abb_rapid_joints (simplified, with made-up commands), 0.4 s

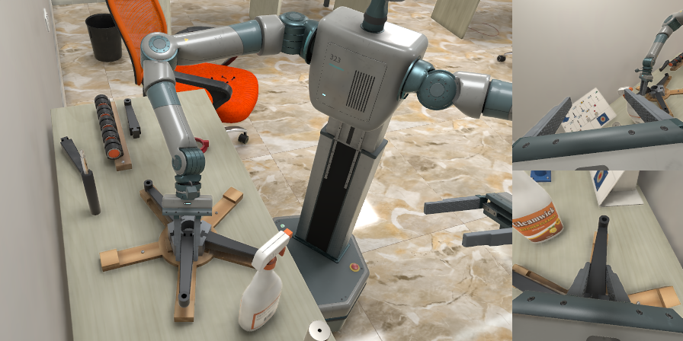R joints 90 36 -114 97 -116 36 39, 728 -120 85, 44 34 -83, 61 -79 0, 35. L joints 28 103 -34 115 18 30 -128, 563 406 465, 68 -73 -7, -69 -60 -41, 128. Torso joints 830. Base. Camera 1264 358 1092, -64 -35 -68, -56 82 9
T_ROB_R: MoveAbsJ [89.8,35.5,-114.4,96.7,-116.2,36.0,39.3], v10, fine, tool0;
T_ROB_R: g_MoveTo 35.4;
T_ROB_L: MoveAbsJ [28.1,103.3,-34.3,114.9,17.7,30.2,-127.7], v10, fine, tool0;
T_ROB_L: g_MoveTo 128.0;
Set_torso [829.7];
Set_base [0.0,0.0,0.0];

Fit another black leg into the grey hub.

T_ROB_R: MoveAbsJ [86.7,34.8,-114.5,94.7,-119.4,34.4,40.5], v80, fine, tool0;
T_ROB_R: g_MoveTo 26.1;
Set_base [0.0,0.1,0.0];
